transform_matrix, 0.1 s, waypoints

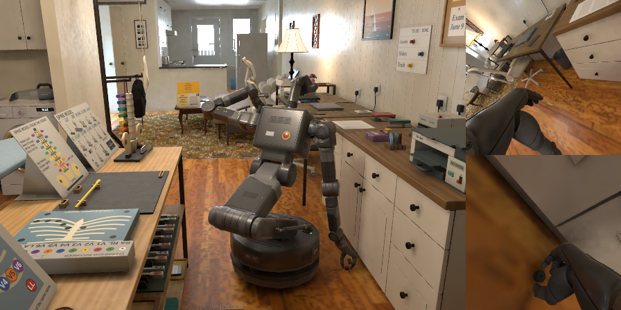R 224 -370 18, -23 0 -97, 60 -79 -14, 21, tips 15 21 124, 15 70 125, 6 43 74, -10 40 66, -21 39 60. L 420 349 822, -1 4 -100, -100 0 1, 96, tips 15 12 123, 21 -106 124, 4 -106 125, -13 -107 122, -28 -104 102. Base. Camera -1816 -993 1297, 79 56 -27, 57 -82 -2
right matrix: 0.767 0.600 -0.229 0.224 0.617 -0.787 0.003 -0.370 -0.179 -0.143 -0.973 0.018; gripper: 0.021; thumb: 0.015 0.021 0.124; index: 0.015 0.070 0.125; middle: 0.006 0.043 0.074; ring: -0.010 0.040 0.066; little: -0.021 0.039 0.060
left matrix: 0.003 -1.000 -0.008 0.420 -0.999 -0.004 0.041 0.349 -0.041 0.008 -0.999 0.822; gripper: 0.096; thumb: 0.015 0.012 0.123; index: 0.021 -0.106 0.124; middle: 0.004 -0.106 0.125; ring: -0.013 -0.107 0.122; little: -0.028 -0.104 0.102
base: 0.000 0.000 0.000

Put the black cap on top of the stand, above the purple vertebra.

right matrix: 0.766 0.600 -0.231 0.222 0.618 -0.786 0.008 -0.368 -0.177 -0.149 -0.973 0.017; thumb: 0.015 0.023 0.124; index: 0.015 0.070 0.126; middle: 0.006 0.044 0.074; little: -0.021 0.039 0.059
left matrix: 0.002 -1.000 -0.013 0.420 -0.999 -0.002 0.040 0.349 -0.040 0.013 -0.999 0.822
